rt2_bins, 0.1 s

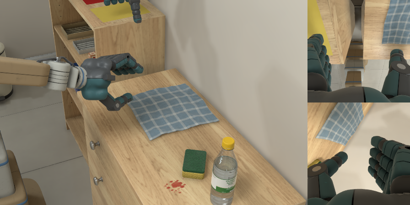R 501 -434 209, 84 27 -47, 27 55 79, 55, tips 0 -42 180, 43 39 183, 14 39 183, -14 39 183, -43 39 183. L 656 -68 288, 0 0 -100, 0 -100 0, 156, tips 0 97 180, 43 -93 183, 14 -93 183, -14 -93 183, -43 -93 183. Camera 92 -1513 940, 35 74 -57, 91 -42 0

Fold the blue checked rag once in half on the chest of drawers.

0 130 125 130 134 127 106 165 128 128 128 128 128 128 128 128 128 128 128 128 128 128 128 128 128 128 128 128 128 0 128 128 128 128 128 128 128 128 128 128 128 128 128 128 128
